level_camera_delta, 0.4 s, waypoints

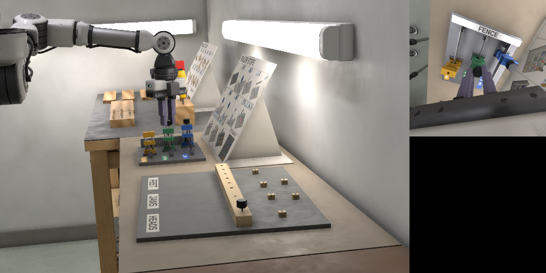R -122 302 1665, -1 100 -1, 77 2 64, 17. Base. Camera 404, -1 21 98, 100 5 0

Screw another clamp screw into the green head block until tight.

R500500500499606498499 B500500500
